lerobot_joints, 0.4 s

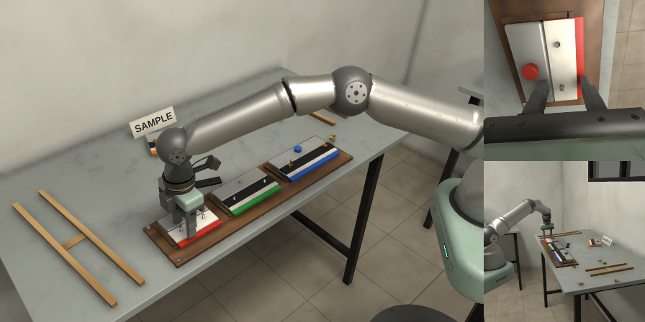R joints -2 66 27 48 -26 70 153, 729 153 49, 0 0 -100, -77 64 0, 47. Torso joints 536. Camera 481 813 768, 13 -78 -61, -99 -17 0
{"j1.pos": -2.2, "j2.pos": 65.8, "j3.pos": 26.6, "j4.pos": 48.2, "j5.pos": -25.7, "j6.pos": 70.2, "j7.pos": 152.8, "grip.pos": 43, "t1.pos": 536.2}

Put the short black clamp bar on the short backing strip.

{"j1.pos": -2.3, "j2.pos": 65.1, "j3.pos": 26.6, "j4.pos": 47.9, "j5.pos": -25.4, "j6.pos": 71.1, "j7.pos": 152.7, "grip.pos": 43, "t1.pos": 536.3}
